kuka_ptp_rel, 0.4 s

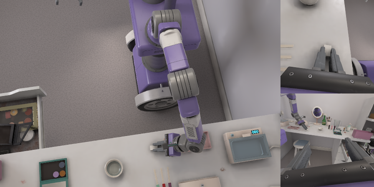R joints 26 44 11 108 57 72 13, 427 -59 227, -2 100 -7, 95 4 32, 94. L joints 87 44 -14 90 63 62 29, 128 621 20, 66 -10 -74, -14 -99 1, 15. Torso joints 199. Camera 233 795 1372, -5 -31 -95, -99 15 0

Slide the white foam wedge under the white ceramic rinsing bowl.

L: PTP_REL {A1 -4.62, A2 -0.06, A3 -0.24, A4 -7.52, A5 -0.53, A6 -0.02, A7 11.11}
L: GRIP(15.0)
